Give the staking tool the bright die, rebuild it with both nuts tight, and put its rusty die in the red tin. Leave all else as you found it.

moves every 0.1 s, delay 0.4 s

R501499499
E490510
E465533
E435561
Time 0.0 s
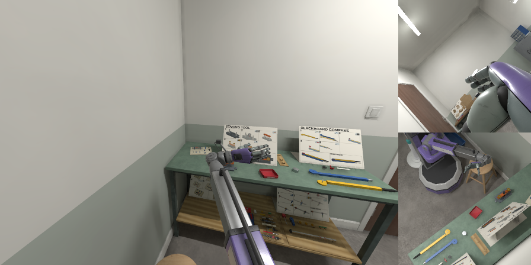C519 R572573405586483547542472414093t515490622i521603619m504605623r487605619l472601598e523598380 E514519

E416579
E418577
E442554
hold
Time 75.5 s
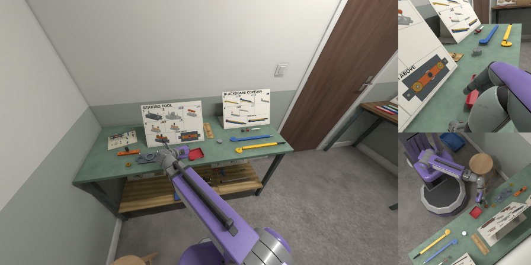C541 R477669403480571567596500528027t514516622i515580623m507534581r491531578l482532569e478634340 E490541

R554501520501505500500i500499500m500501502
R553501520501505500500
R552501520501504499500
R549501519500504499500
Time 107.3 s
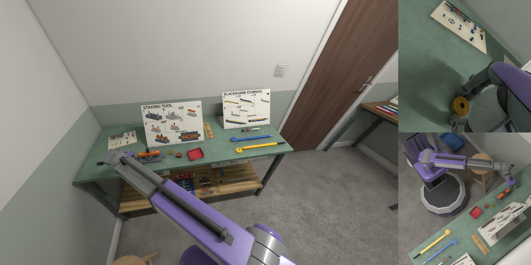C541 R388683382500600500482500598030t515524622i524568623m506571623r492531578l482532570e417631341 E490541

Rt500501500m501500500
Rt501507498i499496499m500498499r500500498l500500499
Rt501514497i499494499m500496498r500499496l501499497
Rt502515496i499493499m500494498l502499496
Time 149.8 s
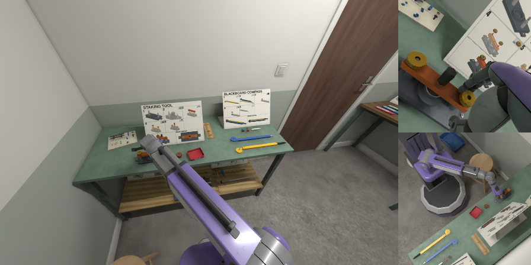C541 R433669393500600501482499598048t516521622i526581623m507587624r491531578l482532571e459619347 E490541

R477499501i500501500m501504501
R475499496t506506500i501503500
R481500486t513508500i501502500
R496500468t515513499
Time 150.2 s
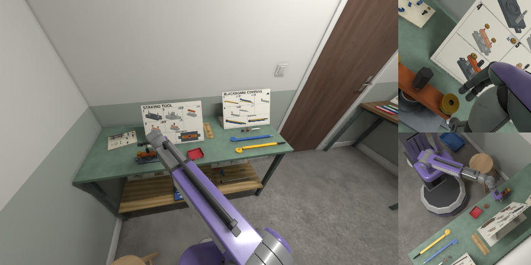C541 R434669403500600500483501598041t512516622i523573622m506572622r491531578l482532571e458619358 E490541

R513500463t506508499
R522498479t500501500
R526499497t497498500
R528500502m497486498
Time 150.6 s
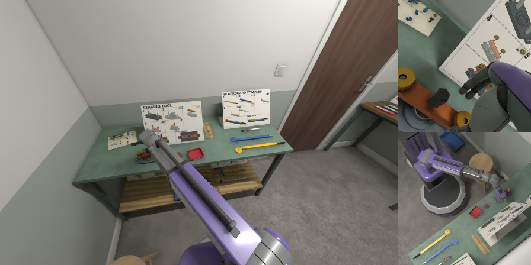C541 R427669401500600500482500598045t513515623i524575623m507575623r491531578l482532571e452619356 E490541

R521500512m497484498
R506499532i496486500m499488497
R490499536i497487500m500499500
R481499520i499497500m501503501
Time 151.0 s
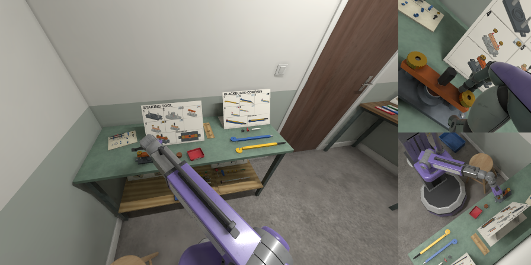C541 R434669393500600501482499598049t516521622i527584623m507585624r491531578l482532571e461619347 E490541

R477499501i500501500
R474499496t505506500m500503500
R481500487t512508500i501502500
R496500468t513513499m500501500
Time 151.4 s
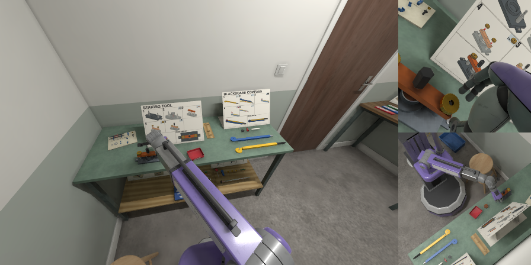C541 R435669403500600500483500598038t515519622i523574623m506571622r491531578l482532571e460619356 E490541

R513499463t505507499
R521498479t499501500
R526499498t497498500
R529500502m497486498
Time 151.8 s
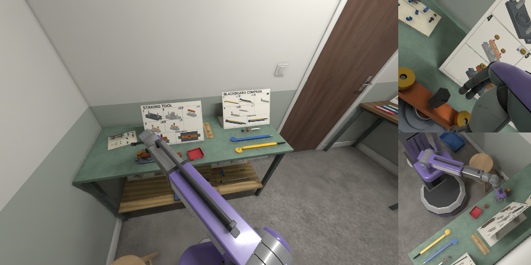C541 R427669400500600500482500598043t515518622i524575623m506576622r491531578l482532571e453619352 E490541

R521500512i498494500m498484498
R505499532i496486500m499488498
R489499537i497486500m500499500
R481499520i499497500m500503501
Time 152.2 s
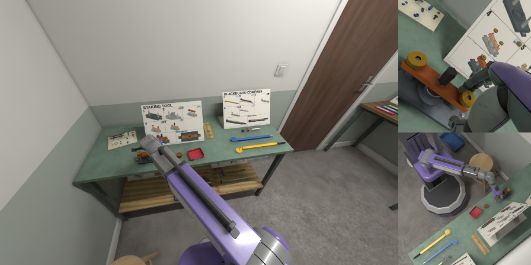C541 R433669393500600501482499598048t516521622i526581623m508587624r491531578l482532571e459619347 E490541

R478499501i500501500m501505501
R475499496t506506500i501503500
R481500486t513508500
R495500467t515513499
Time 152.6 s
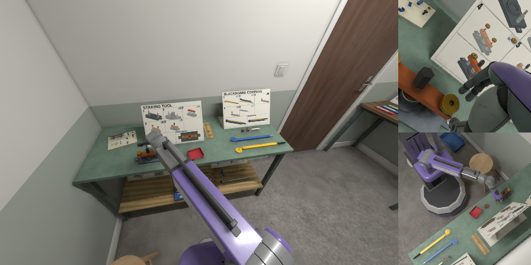C541 R435669403500600500483500598038t515519622i523574623m506571622r491531578l482532571e460619356 E490541

R513499463t506508499
R522498480t499501500
R526499498t497498500m499495499
R529500503m497486498
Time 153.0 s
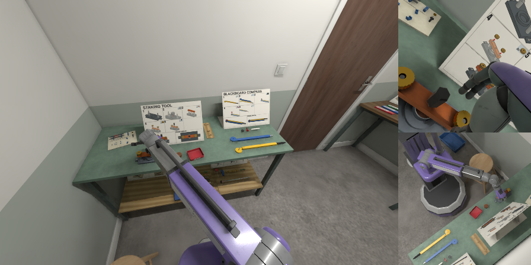C541 R427669400500600500482500598043t515518622i524575623m507576623r491531578l482532571e453620352 E490541

R519499505m497483498
R499498513i495489500m498484497
R484498515500492500500i495485500m499497499
R487499510500477500500i497489500m500503501
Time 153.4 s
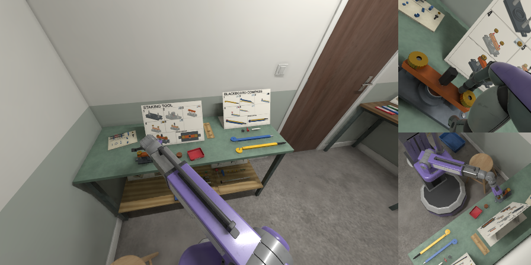C541 R432669393500600501482499598047t516521622i526579623m509588624r491531578l482532571e459619347 E490541

R497499503500466500500i499498500
R501499500500461500500i501502500m501503501
R501498500500468501500i501504500
R501498501500482501500
